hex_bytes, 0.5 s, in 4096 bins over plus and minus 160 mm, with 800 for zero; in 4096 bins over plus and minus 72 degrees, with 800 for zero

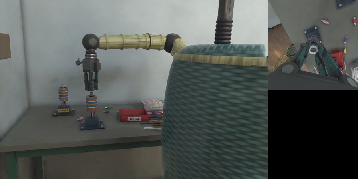R -221 211 1082, 0 100 0, 42 0 91, 24. Base. Camera 433, 1 20 98, 100 -3 0

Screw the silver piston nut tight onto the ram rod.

7F8805891800800800D53800800800
